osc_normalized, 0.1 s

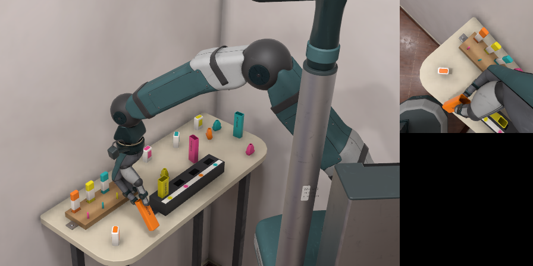R 272 448 91, -43 -47 -77, 53 55 -64, 5, tips 15 32 125, 16 60 127, 6 44 69. Base. Camera -905 455 1083, 82 -10 -56, -10 -99 3

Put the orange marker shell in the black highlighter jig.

[0.016, -0.011, 0.008, 0.013, -0.005, 0.000, 1.00, 0.000, 0.000, 0.000, 0.000, 0.000, 0.000, 0.000, 0.000, 0.000, 0.000, 0.000, 0.000]
